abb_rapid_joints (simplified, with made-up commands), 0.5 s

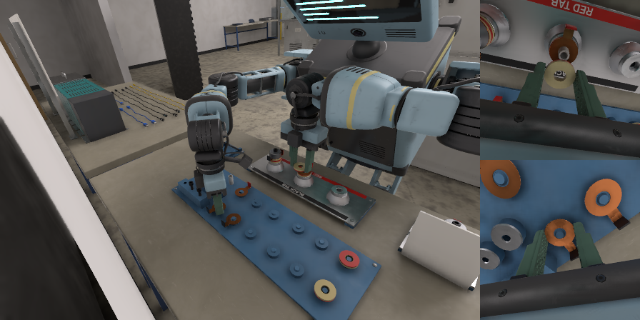R joints 123 17 -94 65 -85 89 -101, 623 -113 906, -1 0 -100, 52 86 0, 35. L joints 132 13 -91 108 103 -88 93, 398 -10 964, -1 0 -100, 1 100 0, 37. Torso joints 373. Base. Camera 882 293 1347, -55 -64 -54, -72 69 -7
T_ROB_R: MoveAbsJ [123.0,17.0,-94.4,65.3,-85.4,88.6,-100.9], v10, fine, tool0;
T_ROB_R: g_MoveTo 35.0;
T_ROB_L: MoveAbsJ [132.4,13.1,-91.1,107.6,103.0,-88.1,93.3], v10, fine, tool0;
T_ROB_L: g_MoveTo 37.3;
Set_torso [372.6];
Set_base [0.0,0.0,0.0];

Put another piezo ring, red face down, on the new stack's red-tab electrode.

T_ROB_R: g_MoveTo 33.2;
T_ROB_L: MoveAbsJ [133.1,13.1,-91.5,111.4,103.4,-86.7,96.9], v50, fine, tool0;
T_ROB_L: g_MoveTo 31.4;
Set_base [-0.1,-0.2,0.0];
